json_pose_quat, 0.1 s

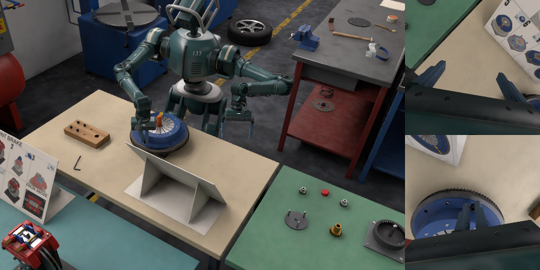R 562 -7 104, 1 0 -100, 47 -88 0, 12. L 477 415 218, 39 17 -91, 40 -92 0, 110. Base. Camera 1747 733 1277, -72 -27 -63, -39 92 5
{"right": {"position": [0.562, -0.007, 0.104], "rotation": [0.001, -0.971, -0.240, -0.004], "gripper": 0.012}, "left": {"position": [0.477, 0.415, 0.218], "rotation": [0.043, -0.956, -0.197, -0.211], "gripper": 0.110}, "base": [0.000, 0.000, 0.000]}

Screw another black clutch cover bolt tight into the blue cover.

{"right": {"position": [0.560, -0.008, 0.103], "rotation": [0.002, -0.971, -0.241, -0.001], "gripper": 0.000}, "left": {"position": [0.477, 0.414, 0.218]}}
